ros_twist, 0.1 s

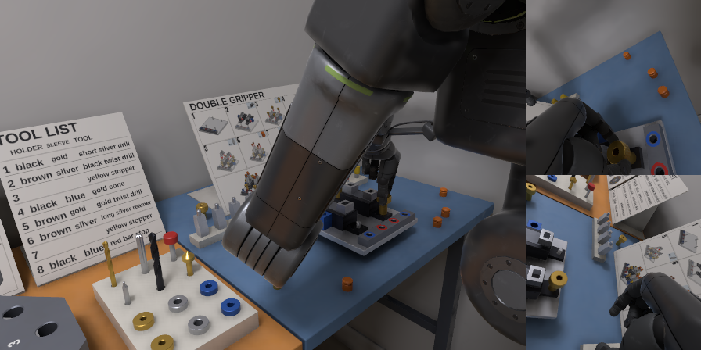R 536 -137 152, 0 0 -100, 25 97 0, 21, tips 15 22 124, 15 73 125, 6 44 74, -10 40 66, -22 39 60. L 343 -89 94, 2 0 -100, -53 85 -1, 11, tips 18 -30 124, 15 -66 126, 7 -44 70, -10 -42 62, -22 -41 56. Base. Camera -187 456 425, 84 -42 -36, -46 -88 -4

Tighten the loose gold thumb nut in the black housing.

right_twist: {linear: {x: 0.000, y: 0.000, z: 0.000}, angular: {x: 0.00, y: 0.00, z: 0.00}}
right_gripper: {position: 0.021}
right_thumb: {thumb_x: 0.000, thumb_y: 0.000, thumb_z: 0.000}
right_index: {index_x: 0.000, index_y: 0.000, index_z: 0.000}
right_middle: {middle_x: 0.000, middle_y: 0.000, middle_z: 0.000}
right_ring: {ring_x: 0.000, ring_y: 0.000, ring_z: 0.000}
right_little: {little_x: 0.000, little_y: 0.000, little_z: 0.000}
left_twist: {linear: {x: 0.000, y: 0.000, z: 0.000}, angular: {x: 0.00, y: 0.00, z: 0.00}}
left_gripper: {position: 0.000}
left_thumb: {thumb_x: 0.000, thumb_y: 0.000, thumb_z: 0.000}
left_index: {index_x: 0.011, index_y: 0.005, index_z: -0.002}
left_middle: {middle_x: 0.000, middle_y: 0.000, middle_z: 0.000}
left_ring: {ring_x: 0.000, ring_y: 0.000, ring_z: 0.000}
left_little: {little_x: 0.000, little_y: 0.000, little_z: 0.000}
cmd_vel: {linear: {x: 0.000, y: 0.000}, angular: {z: 0.00}}
